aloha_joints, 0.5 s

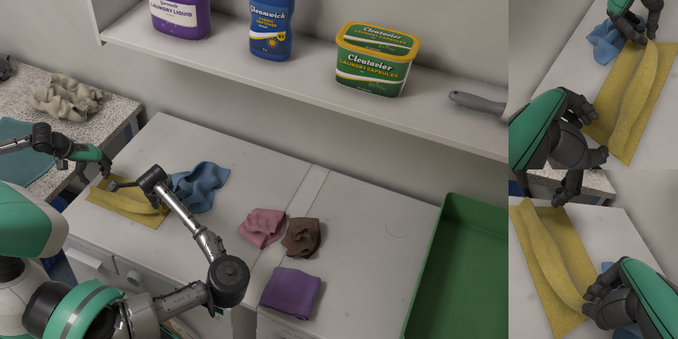R joints 96 42 -76 111 69 -71 34, 528 -40 904, -4 -3 -100, 81 58 -5, 0, tips 16 37 124, 21 51 125, 5 50 126, -13 47 122, -28 49 109. L joints 95 64 -72 118 80 -68 21, 520 164 921, -3 2 -100, -83 55 3, 40, tips 15 -19 124, 21 -75 125, 4 -74 125, -12 -74 121, -28 -77 109. Torso joints 161. Base. Camera -224 -719 2066, 62 30 -72, 44 -90 0
[1.657, 1.115, -1.251, 2.051, 1.390, -1.187, 0.365, 0.42, 0.015, -0.019, 0.124, 0.021, -0.075, 0.125, 0.004, -0.074, 0.125, -0.012, -0.074, 0.121, -0.028, -0.077, 0.109, 1.683, 0.737, -1.332, 1.940, 1.213, -1.245, 0.595, 0.00, 0.016, 0.037, 0.124, 0.021, 0.051, 0.125, 0.005, 0.050, 0.126, -0.013, 0.047, 0.122, -0.028, 0.049, 0.109, 0.161, 0.000, 0.000, 0.000]

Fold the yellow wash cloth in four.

[1.655, 1.114, -1.252, 2.050, 1.389, -1.185, 0.364, 0.42, 0.015, -0.019, 0.124, 0.021, -0.075, 0.126, 0.004, -0.074, 0.125, -0.012, -0.074, 0.121, -0.028, -0.077, 0.109, 1.652, 0.745, -1.365, 1.911, 1.221, -1.173, 0.501, 0.00, 0.020, 0.075, 0.103, 0.019, 0.031, 0.115, 0.005, 0.037, 0.119, -0.013, 0.047, 0.122, -0.028, 0.049, 0.109, 0.161, 0.000, 0.000, 0.000]
